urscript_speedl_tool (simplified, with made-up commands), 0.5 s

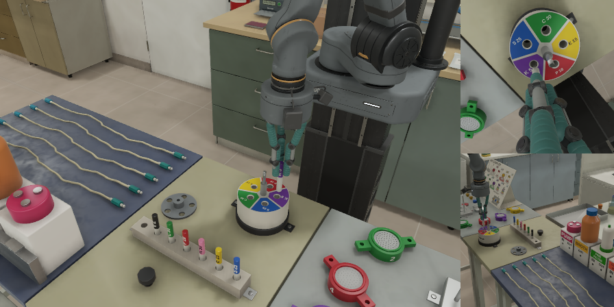R 107 507 641, 1 100 -1, -90 1 44, 11. Camera 657, 0 59 81, 100 1 0

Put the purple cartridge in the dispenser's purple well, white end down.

speedl(in_tool([0.012, 0.006, 0.018, 0.00, 0.00, 0.00]), a=5)
rq_move(241)
